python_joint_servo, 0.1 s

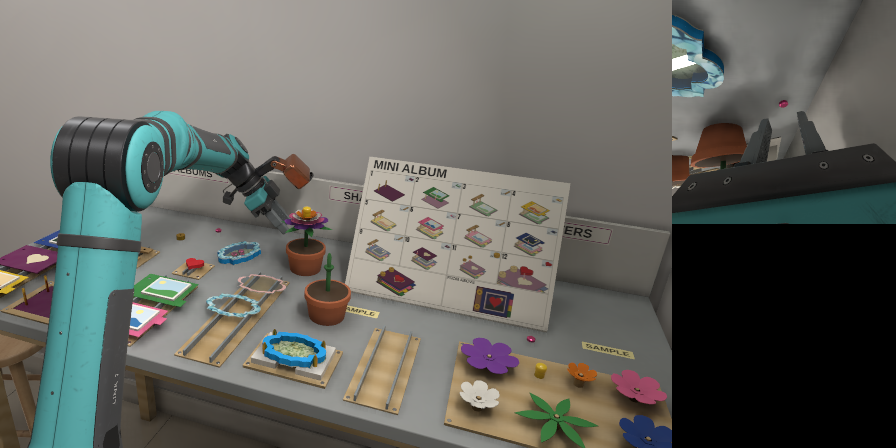R joints -1 22 88 -41 68 104, 888 -125 54, 12 -60 -79, 99 7 11, 37. Camera -315 -360 595, 91 8 -40, 11 -99 5
arm.servo_j([-0.012, 0.382, 1.529, -0.712, 1.185, 1.814])
arm.gripper.move(0.037)

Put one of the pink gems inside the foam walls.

arm.servo_j([0.009, 0.397, 1.545, -0.722, 1.149, 1.820])
arm.gripper.move(0.034)
